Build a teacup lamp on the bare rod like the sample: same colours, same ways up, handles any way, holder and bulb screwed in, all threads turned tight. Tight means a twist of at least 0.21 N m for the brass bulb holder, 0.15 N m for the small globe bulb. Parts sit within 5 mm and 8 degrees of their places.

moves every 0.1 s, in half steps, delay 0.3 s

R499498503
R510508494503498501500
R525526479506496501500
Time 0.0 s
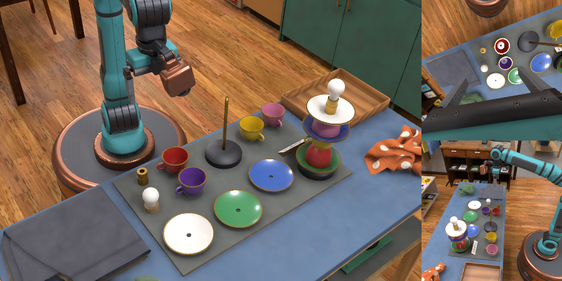C542 R466669482500600500586500550110

R544560465511496502500
R558592453519496500460
R566618448521502489460
R573634444519510474460
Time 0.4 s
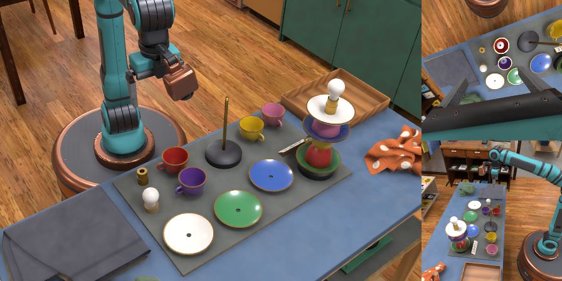C542 R468672480500600502586499552110

R574640445513520461460
R577642446508528452460
R577642446507534451479
R576642444505540452500
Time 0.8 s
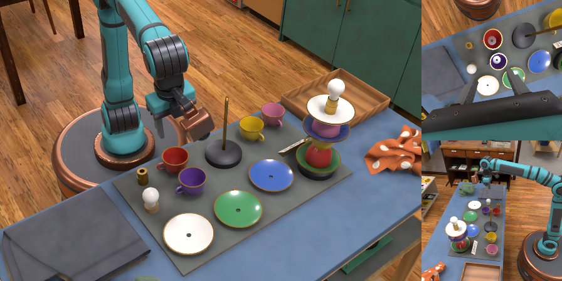C542 R480692471507599513586487549054

R575640447506542454500
R570632453506544458500
R556612462507540467500
R542582473505532475500
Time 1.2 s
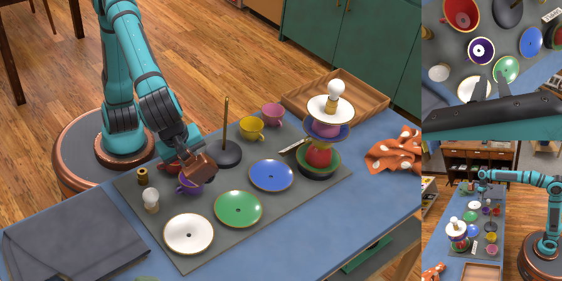C542 R493717462536592513587461531022

R528550484502522485500
R517526494502512492500
R508510497
R503504501
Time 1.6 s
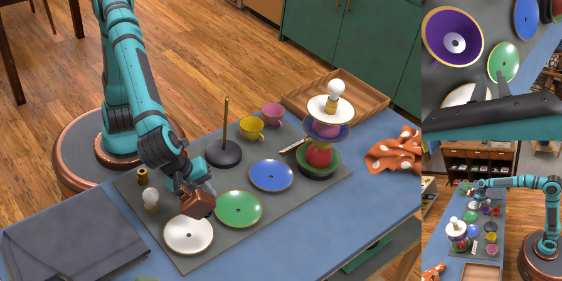C542 R502735455555583507583445511022

hold
hold
hold
hold
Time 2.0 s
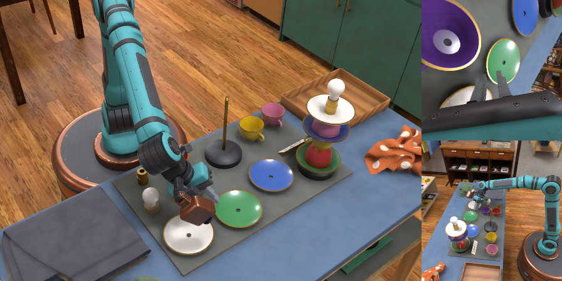C542 R504738454557582506582443507022

hold
R499496503
R500494504
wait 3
R501500502
R506516501
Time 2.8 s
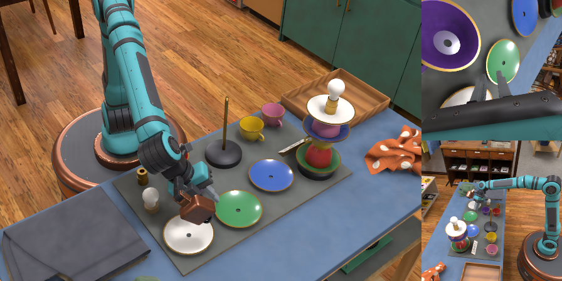C542 R504737455557582506582443508022

R511532502
R515540502499502498500
R518534503
R518520503
R518510503
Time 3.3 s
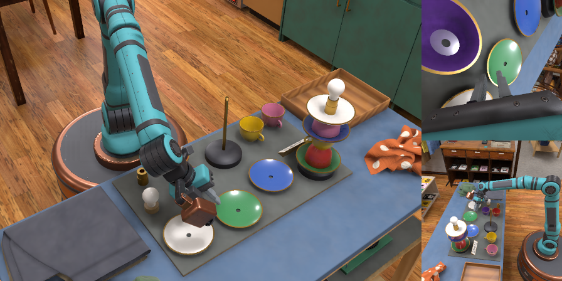C542 R505741455557582506582443507022

R514502503
hold
hold
R501496502500500500478
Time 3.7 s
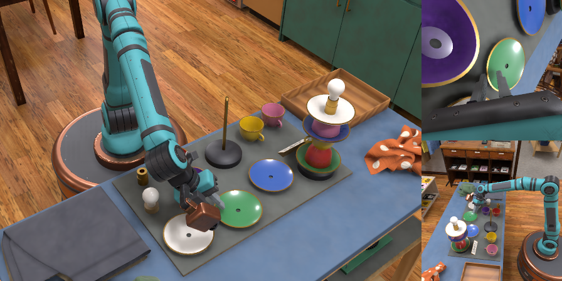C542 R508745455558582505581442507022

hold
hold
R499498503
R499498503
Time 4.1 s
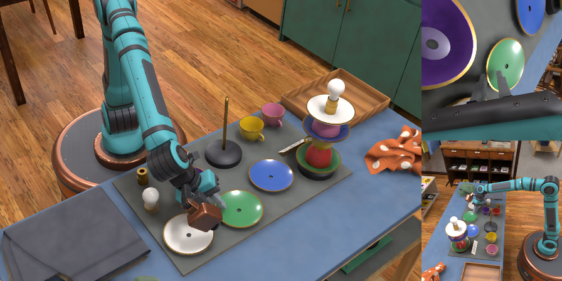C542 R509745455558582505581442507012

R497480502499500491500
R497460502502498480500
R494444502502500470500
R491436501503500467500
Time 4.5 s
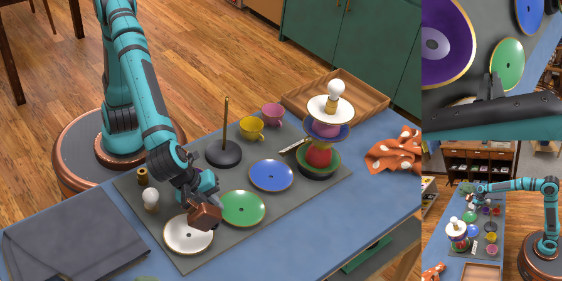C542 R509744455558581505581441507006

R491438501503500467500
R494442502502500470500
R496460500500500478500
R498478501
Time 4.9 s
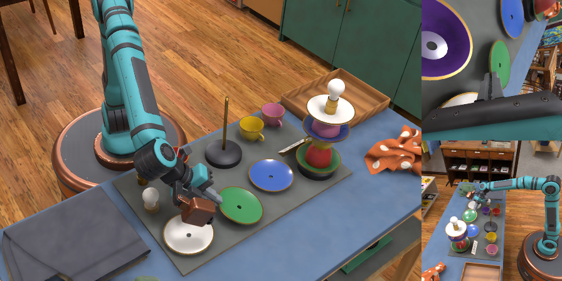C542 R508736455571570506570429506004

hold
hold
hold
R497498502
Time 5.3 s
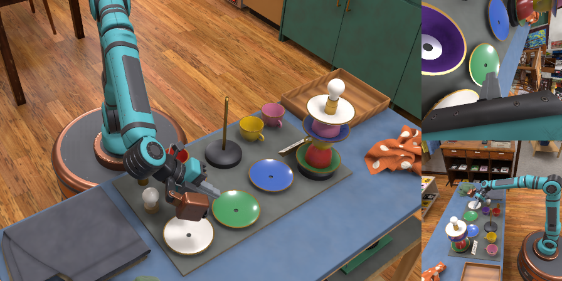C542 R507730455578562507562421506000

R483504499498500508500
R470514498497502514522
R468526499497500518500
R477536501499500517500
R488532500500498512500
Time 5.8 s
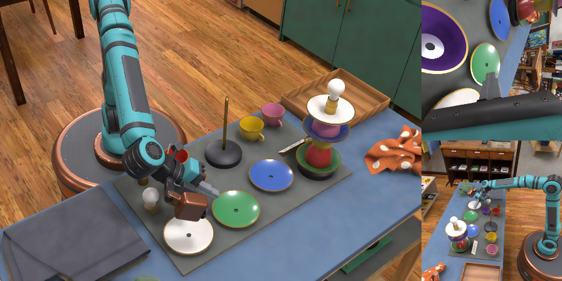C542 R506730454577563506563423506000

R496520500
R498508501500500504500
hold
hold
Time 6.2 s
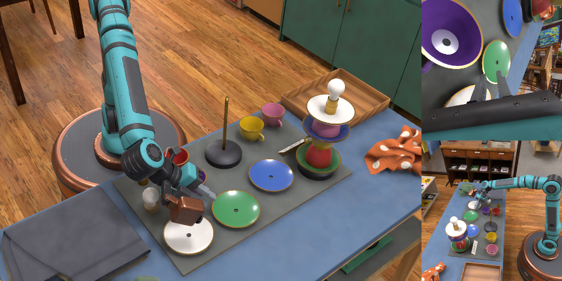C542 R502736454572570506569428507022

R499498503500500500500
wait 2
R507516503
R512534504
R519542504
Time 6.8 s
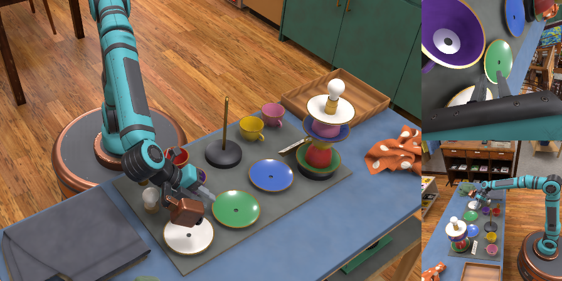C542 R502737454571570506570429506022

R519534504
R522518505
R520508506
R515502505
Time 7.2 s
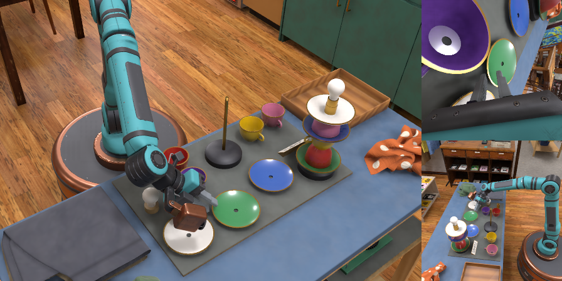C542 R504741454571570507570429506022

hold
R503498501
R503498501500498500478
hold
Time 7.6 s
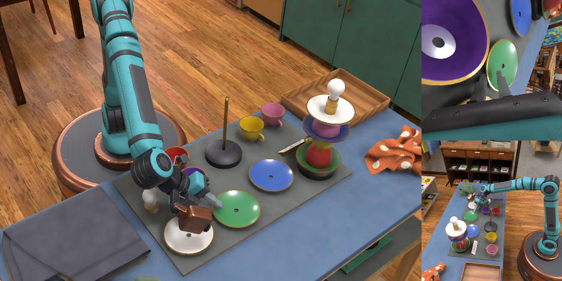C542 R507744455571571506570429506022

hold
hold
R499496503500500500500
R499480503501500490500
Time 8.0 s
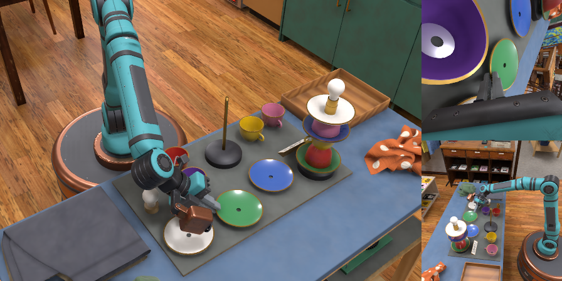C542 R507744455571570507570429507005

R497460502502500480500
R494446502502500470500
R491438501503500467500
R491438501502500466500
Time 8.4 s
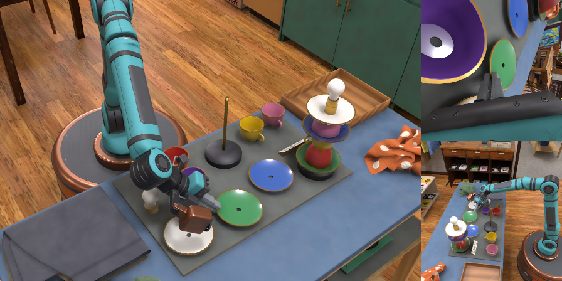C542 R507742455573567507567426506005

R494444502502500470500
R497460502500500478500
hold
hold
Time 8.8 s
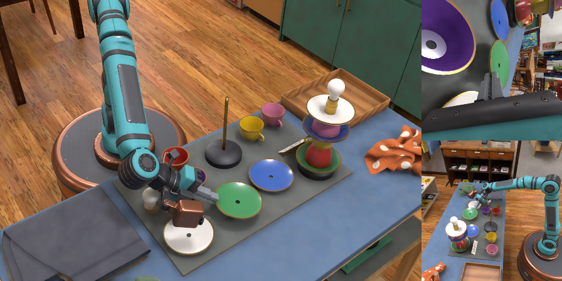C542 R506733454584553508553415505004

R499496503501500497500
hold
hold
R503478512496512498500
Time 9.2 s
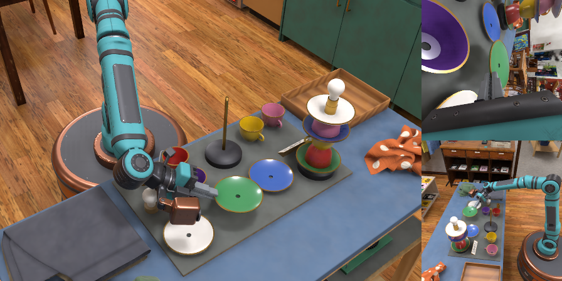C542 R506730454588547508547412505004

R505458523491526496500
R508430542482546495500
R508414557479560492500
R509402570477570491500
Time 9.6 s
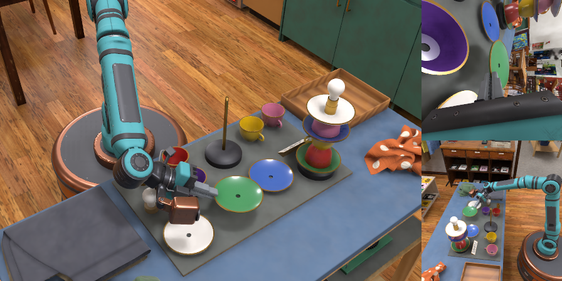C542 R506729455588546505546411504004

R507398581479574490500
R504396592481574489500
R504396602483574485500
R501402606489570483500
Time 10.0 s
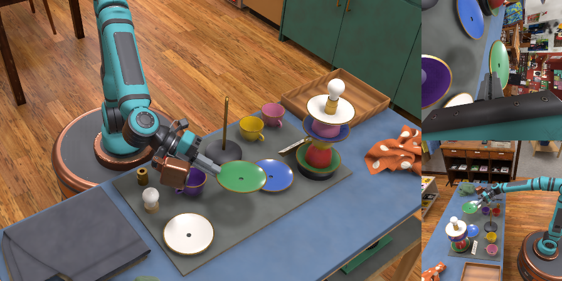C542 R508715464586541470543410499004

R500410607494564480500
R500418607500556481500
R501426609504552481500
R503430612508548483500
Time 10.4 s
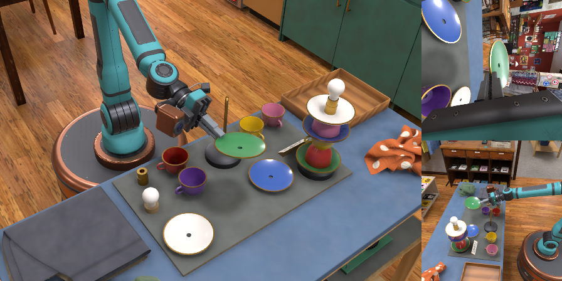C542 R508700478570532437535407492004

R502438615514546484500
R504448618517544486500
R505470623523544492500
R506494624529544498500
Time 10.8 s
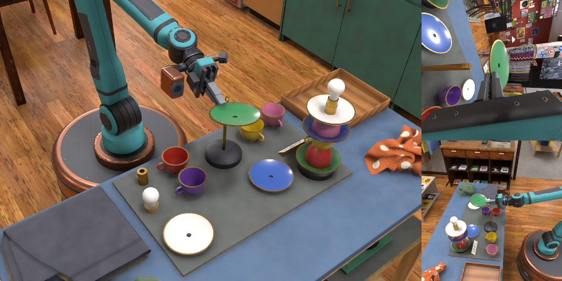C542 R509686498547527416518404480004

R504516602527536502500
R502528570519524504500
R500528538511512502500
R501518516506506501500
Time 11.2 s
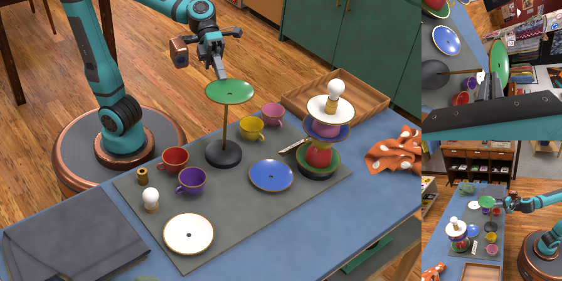C542 R509682519525537411506407463004

R500508507
hold
hold
R498496501498500501500
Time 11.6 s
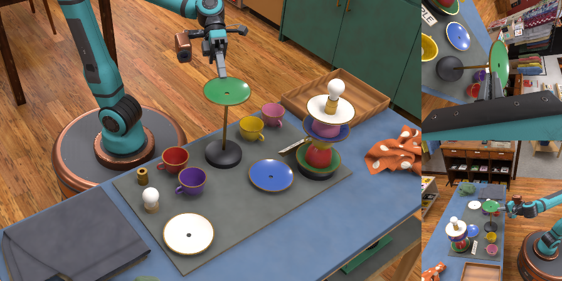C542 R510686525517544412504410456004

hold
hold
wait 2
R500500500
R501506502498500501500
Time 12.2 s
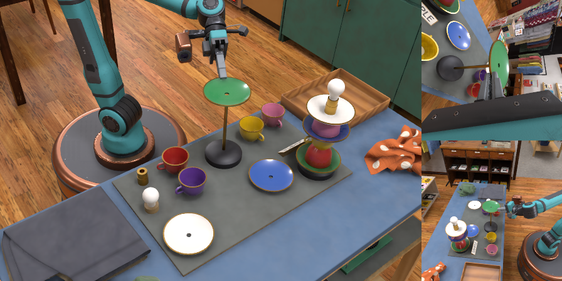C542 R510686526516544412505410456004

R501510502
R499512503
R498512501
R498512501
R498508501
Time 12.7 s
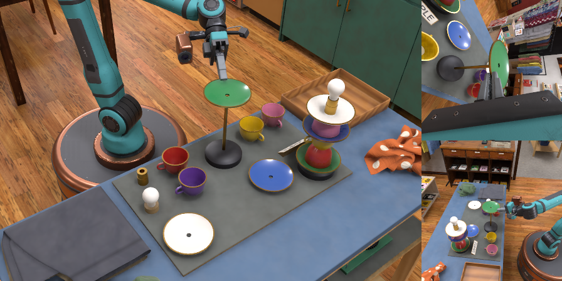C542 R510688526516544412505410456004

R498504501
hold
hold
R499498503
